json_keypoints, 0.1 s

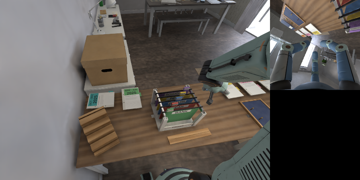R 366 -280 1092, 26 -66 -70, 93 37 0, 33, tips 0 -24 146, 21 13 146, -21 12 146. Base. Camera 47 198 1538, 63 -10 -77, -16 -99 0
{"arm": {"points": [334.4, -200.6, 1176.4, 341.2, -289.8, 1092.2, 390.2, -270.6, 1092.3], "thumb": [0.0, -24.2, 146.5], "index": [20.7, 12.7, 146.3], "middle": [-21.0, 12.4, 146.3]}, "base": [0.0, 0.0, 0.000]}

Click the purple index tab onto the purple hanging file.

{"done": true}
